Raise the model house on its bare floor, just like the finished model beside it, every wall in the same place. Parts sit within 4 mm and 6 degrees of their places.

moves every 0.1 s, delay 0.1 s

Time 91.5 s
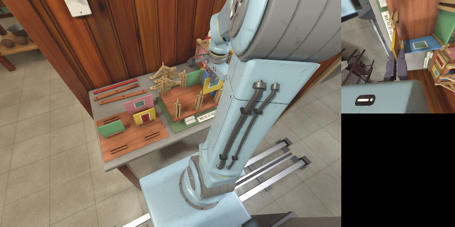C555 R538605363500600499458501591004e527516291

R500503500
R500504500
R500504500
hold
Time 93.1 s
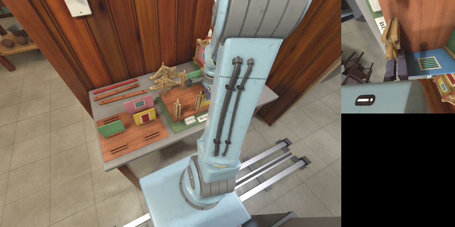C555 R538628363500600500459500591004e525519306

hold
R500502500500500500510
R500502500500500500507
hold
hold
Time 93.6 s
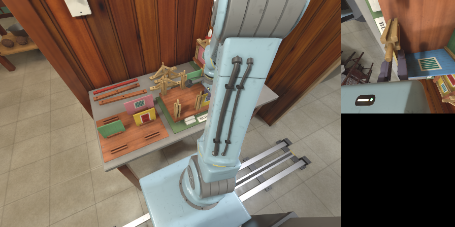C555 R538628363500600499459501591013e525519307

R500499501
R499499502
R499493503
R499482502
R497468499
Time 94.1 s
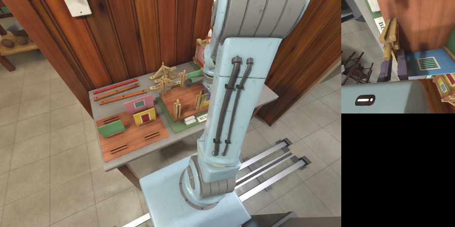C555 R538627363500600499459501591013e525519306

R491455497
R477456492
R459469487
R445483483500500500503
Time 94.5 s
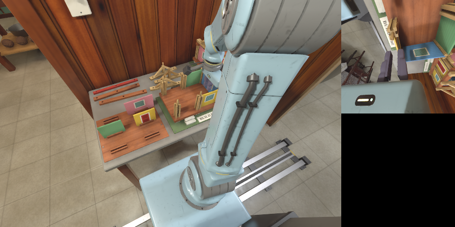C555 R533610362500600500459500591013e526516293

R440494480
R440499480
R438500480
R439501480
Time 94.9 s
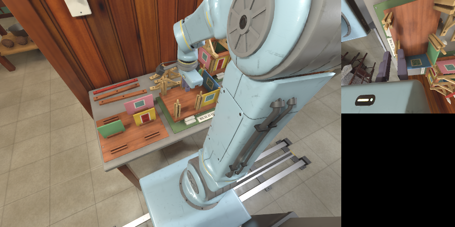C555 R508606354501600500459500591016e525515285

R439501481
R437501480
R439501480
R440500481500500501503
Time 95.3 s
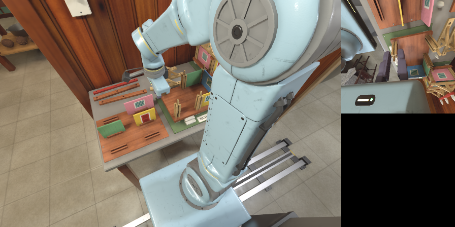C555 R481606346501600500459500591016e521515286

R438500481500500501503
R439501481499500501503
R438501480
R442507482500500500500
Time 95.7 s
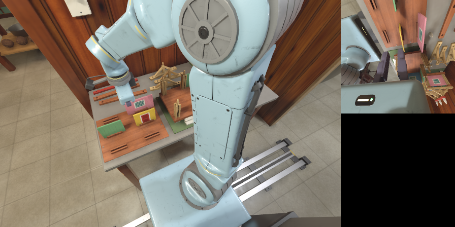C555 R455606337500600500459500591019e512517292

R448518483
R458531488
R475542493
R487544496
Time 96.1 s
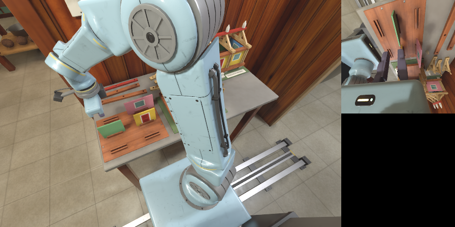C555 R433613330501600500459501591019e497522299

R495536499
R499523500
hold
R501502500
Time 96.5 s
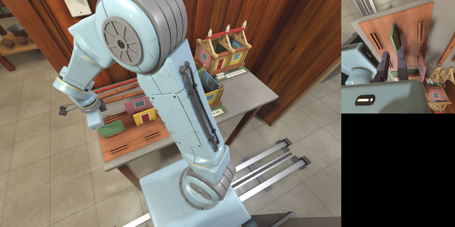C555 R430628329500600500459501591019e488526304

hold
R500500501
R500504500500501500497
R501513500
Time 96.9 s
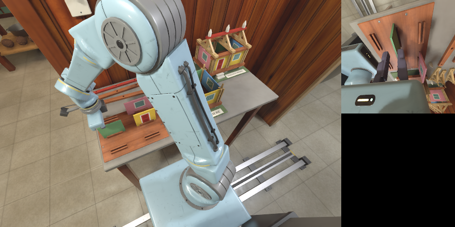C555 R430628329500600500459500591019e488526304

R501519499500500500494
R501519499
R500514498
R501507498
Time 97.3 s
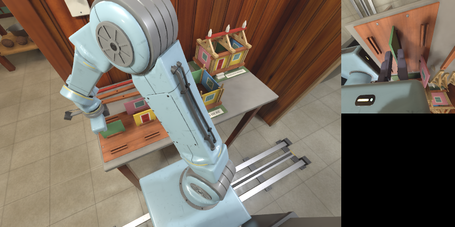C555 R430635328500600500459500591013e485528305

R501501498
hold
R500500499
R500500499500500500487
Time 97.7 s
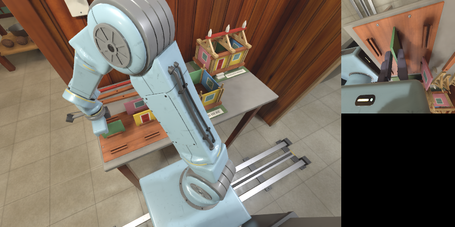C555 R430637328500600500460500591013e484529306

hold
hold
hold
hold
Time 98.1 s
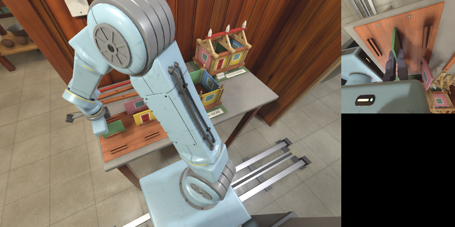C555 R430637327500600500460500591005e484529305

hold
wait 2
R500488500
R500475500
R501460500
